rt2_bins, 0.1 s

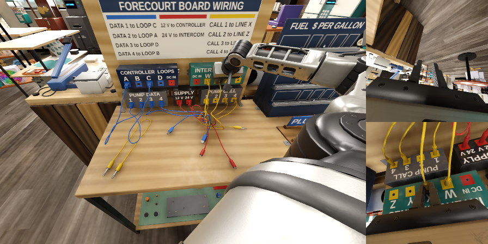R 447 -564 186, 53 -39 -75, 59 81 -1, 13. L 444 330 242, 65 0 -76, 0 100 0, 27. Base. Head -40 43. Camera 102 -52 472, 56 -47 -68, -64 -77 0

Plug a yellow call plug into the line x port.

0 130 127 128 128 128 128 255 128 128 128 128 128 128 193 128 128 128 128 128
